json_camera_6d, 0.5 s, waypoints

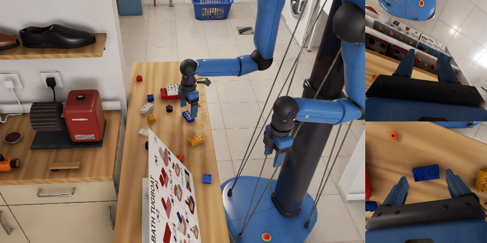R 27 -54 1538, 1 74 67, 50 57 -65, 82. L 315 126 1176, 0 75 66, 33 63 -71, 49. Base. Camera 1034, 0 -75 -67
{"right": {"position": [0.027, -0.054, 1.538], "rotation": [0.866, -0.338, 0.368, 0.500, 0.575, -0.648], "gripper": 0.082}, "left": {"position": [0.315, 0.126, 1.176], "rotation": [0.944, -0.221, 0.243, 0.329, 0.626, -0.707], "gripper": 0.049}, "base": [0.000, 0.000, 0.000]}

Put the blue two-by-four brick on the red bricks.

{"right": {"position": [0.027, -0.034, 1.554], "rotation": [0.878, -0.318, 0.357, 0.478, 0.582, -0.658], "gripper": 0.082}, "left": {"position": [0.315, 0.126, 1.176], "rotation": [0.944, -0.221, 0.243, 0.329, 0.626, -0.707], "gripper": 0.049}, "base": [0.000, 0.000, 0.000]}
